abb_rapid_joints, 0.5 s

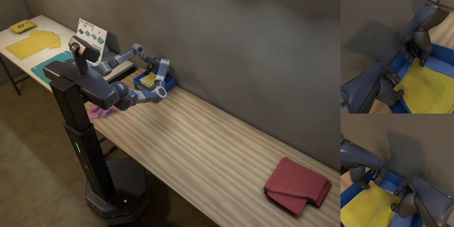R joints 5 66 -52 42 59 -62 28, 670 9 898, -25 42 -87, 97 12 -22, 22, tips 15 29 124, 21 65 125, 4 66 126, -12 62 121, -29 65 109. L joints 8 68 -40 37 48 -74 -10, 678 103 898, -24 -1 -97, -87 45 21, 21, tips 15 -29 124, 21 -63 125, 4 -66 125, -12 -63 122, -28 -65 110. Torso joints 574. Base. Camera -715 -1269 2305, 54 47 -69, 61 -79 -6
T_ROB_R: MoveAbsJ [5.4,66.4,-52.0,41.7,59.4,-62.4,28.1], vmax, fine, tool0;
T_ROB_R: g_MoveTo 21.7;
T_ROB_R: Set_thumb [15.1,28.6,124.4];
T_ROB_R: Set_index [20.8,64.9,125.2];
T_ROB_R: Set_middle [4.0,65.7,125.7];
T_ROB_R: Set_ring [-12.4,61.7,121.0];
T_ROB_R: Set_little [-28.6,65.4,109.4];
T_ROB_L: MoveAbsJ [7.6,68.2,-39.9,36.8,47.9,-73.9,-10.0], vmax, fine, tool0;
T_ROB_L: g_MoveTo 20.8;
T_ROB_L: Set_thumb [15.0,-28.5,123.9];
T_ROB_L: Set_index [20.6,-63.2,124.7];
T_ROB_L: Set_middle [4.3,-65.5,124.9];
T_ROB_L: Set_ring [-12.4,-62.9,121.6];
T_ROB_L: Set_little [-28.2,-64.7,109.5];
Set_torso [573.6];
Set_base [0.0,0.0,0.0];

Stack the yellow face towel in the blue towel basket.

T_ROB_R: g_MoveTo 21.2;
T_ROB_R: Set_index [21.0,65.4,125.4];
T_ROB_R: Set_middle [3.9,65.3,125.1];
T_ROB_R: Set_ring [-12.7,65.4,121.3];
T_ROB_R: Set_little [-28.5,67.1,109.1];
T_ROB_L: MoveAbsJ [7.6,68.3,-39.9,36.8,47.9,-74.0,-10.0], vmax, fine, tool0;
T_ROB_L: g_MoveTo 14.3;
T_ROB_L: Set_thumb [15.4,-33.5,123.4];
T_ROB_L: Set_index [21.2,-65.3,125.0];
T_ROB_L: Set_middle [4.4,-65.2,125.4];
T_ROB_L: Set_ring [-12.5,-61.8,121.8];
T_ROB_L: Set_little [-27.6,-64.5,109.0];
